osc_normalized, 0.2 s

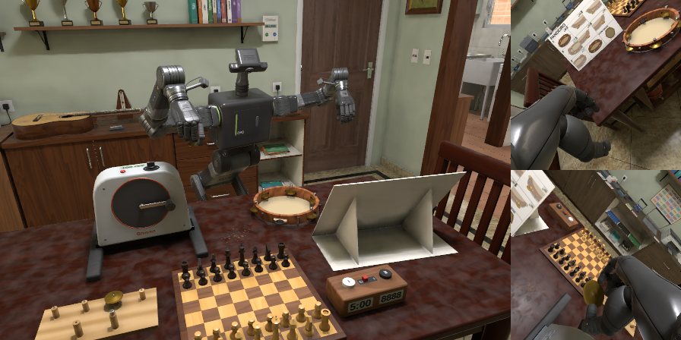R 587 -461 1106, 0 0 -100, 100 3 0, 23, tips 17 20 107, 17 73 108, 6 44 69, -10 40 61, -21 40 55. L 344 382 1010, 0 0 -100, -91 42 0, 52, tips 15 -14 124, 21 -80 126, 4 -80 125, -13 -81 122, -28 -83 109. Base. Camera 1567 -826 1450, -79 47 -38, 52 86 -2

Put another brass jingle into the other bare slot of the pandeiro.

[0.058, 0.156, -0.123, 0.000, 0.001, 0.111, 0.60, 0.000, 0.000, 0.000, 0.000, 0.000, 0.000, 0.000, 0.000, 0.000, 0.000, 0.000, 0.000, 0.000, 0.000, 0.000, 0.000, 0.000, 0.000, 0.000, 0.000, 0.000, -0.08, 0.000, 0.000, 0.000, 0.000, 0.000, 0.000, 0.000, 0.000, 0.000, 0.000, 0.000, 0.000, 0.000, 0.000, 0.000, 0.000, 0.000, 0.000]
